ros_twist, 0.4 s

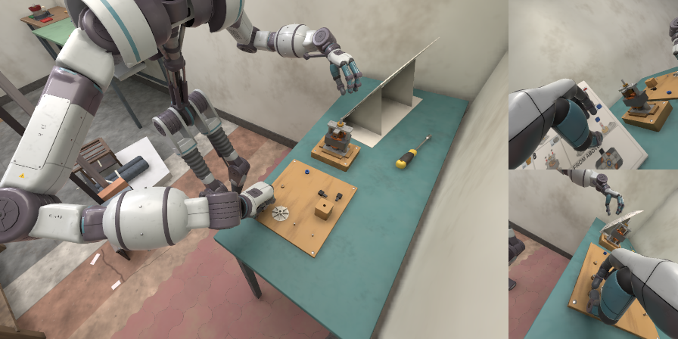R 495 -182 826, 0 13 -99, 8 99 13, 0, tips 24 45 134, 28 69 136, 9 54 82. L 498 394 958, 53 -31 -79, -67 41 -61, 40, tips 21 -28 153, 30 -89 155, 6 -89 154. Base. Camera 802 -479 1524, -48 45 -76, 78 62 -12

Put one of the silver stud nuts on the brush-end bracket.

right_twist: {linear: {x: 0.020, y: 0.072, z: 0.145}, angular: {x: -0.09, y: -0.24, z: 0.00}}
right_gripper: {position: 0.000}
right_thumb: {thumb_x: 0.000, thumb_y: 0.000, thumb_z: 0.000}
right_index: {index_x: 0.000, index_y: 0.000, index_z: 0.000}
right_middle: {middle_x: 0.000, middle_y: 0.003, middle_z: -0.003}
left_twist: {linear: {x: 0.000, y: 0.000, z: 0.000}, angular: {x: 0.00, y: 0.00, z: 0.00}}
left_gripper: {position: 0.041}
left_thumb: {thumb_x: 0.000, thumb_y: 0.000, thumb_z: 0.000}
left_index: {index_x: 0.000, index_y: 0.000, index_z: 0.000}
left_middle: {middle_x: 0.000, middle_y: 0.000, middle_z: 0.000}
cmd_vel: {linear: {x: 0.000, y: 0.000}, angular: {z: 0.000}}
